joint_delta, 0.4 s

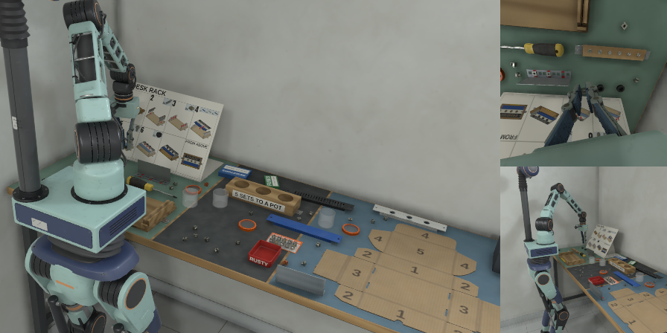R joints -48 37 -25 104 23 39 -8, 482 241 116, 7 2 -100, -32 95 0, 11. Torso joints 424. Base. Camera -980 -825 962, 83 32 -45, 40 -91 9

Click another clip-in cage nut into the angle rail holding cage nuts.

R521494474566536458566489 B500500500
